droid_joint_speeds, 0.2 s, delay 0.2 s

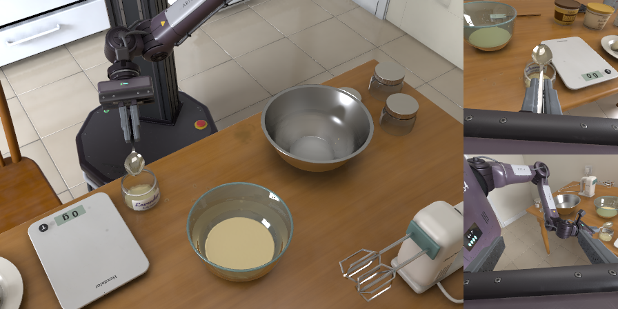R joints 12 66 17 135 -63 50 -102, 321 -113 1169, -9 95 -30, 99 7 -9, 110. L joints 72 46 -126 109 52 -80 -102, 549 233 853, 84 35 -42, 39 -92 0, 7. Torso joints 700. Camera 1225 595 1619, -65 -15 -75, -21 98 -1

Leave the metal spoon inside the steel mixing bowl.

[0.00, 0.00, 0.00, 0.00, 0.00, 0.00, 0.00, 0.00, 0.55, 0.13, -0.68, 0.29, 0.32, -0.10, 0.09, 1.00, 0.000]
